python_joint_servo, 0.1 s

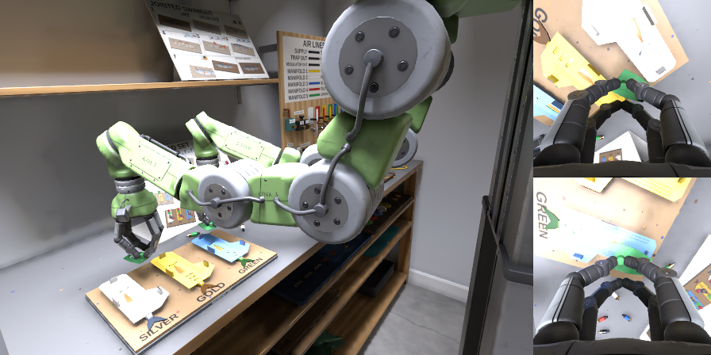R joints -20 16 44 55 115 154 126, 555 -24 91, 1 0 -100, 99 15 1, 6, tips 18 -13 146, 18 10 146, -18 6 145, -18 -5 145. L joints -3 19 52 38 54 -140 -87, 607 173 90, 0 0 -100, 81 59 0, 6, tips 18 12 146, 18 -10 147, -18 -6 146, -18 6 146. Torso joints 672. Base. Camera 31 554 439, 49 -82 -29, -87 -49 -6
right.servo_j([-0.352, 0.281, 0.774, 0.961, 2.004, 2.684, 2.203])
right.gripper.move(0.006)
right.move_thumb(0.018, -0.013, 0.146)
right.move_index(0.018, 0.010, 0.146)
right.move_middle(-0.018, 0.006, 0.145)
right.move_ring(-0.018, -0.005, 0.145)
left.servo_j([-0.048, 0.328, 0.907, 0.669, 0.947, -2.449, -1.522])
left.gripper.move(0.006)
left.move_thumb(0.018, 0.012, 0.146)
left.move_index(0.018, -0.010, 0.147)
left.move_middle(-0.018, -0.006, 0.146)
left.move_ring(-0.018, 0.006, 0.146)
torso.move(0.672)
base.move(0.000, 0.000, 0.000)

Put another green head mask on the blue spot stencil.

right.servo_j([-0.349, 0.354, 0.673, 0.961, 2.060, 2.616, 2.248])
right.gripper.move(0.000)
right.move_thumb(0.018, -0.001, 0.142)
right.move_index(0.018, -0.007, 0.138)
right.move_middle(-0.018, -0.008, 0.138)
right.move_ring(-0.018, 0.008, 0.138)
left.servo_j([-0.009, 0.366, 0.851, 0.685, 0.949, -2.450, -1.681])
left.gripper.move(0.000)
left.move_thumb(0.018, 0.008, 0.145)
left.move_index(0.018, -0.002, 0.144)
left.move_middle(-0.018, 0.000, 0.144)
left.move_ring(-0.018, 0.000, 0.144)
